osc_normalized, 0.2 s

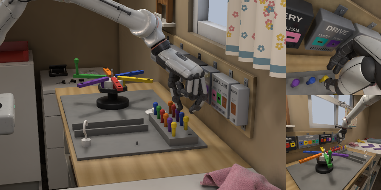R 736 -370 118, 0 0 -100, 82 -58 0, 23, tips 21 45 177, 33 89 178, 9 89 178, -14 57 94, -31 55 84. Base. Camera 243 -1760 583, 23 93 -28, 97 -24 0

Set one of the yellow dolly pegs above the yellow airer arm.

[-0.019, 0.004, -0.101, 0.014, 0.001, -0.001, 0.67, 0.000, 0.000, 0.000, 0.000, 0.000, 0.000, 0.000, 0.000, 0.000, 0.000, 0.000, 0.000, 0.000, 0.000, 0.000, 0.000, 0.000, 0.000]
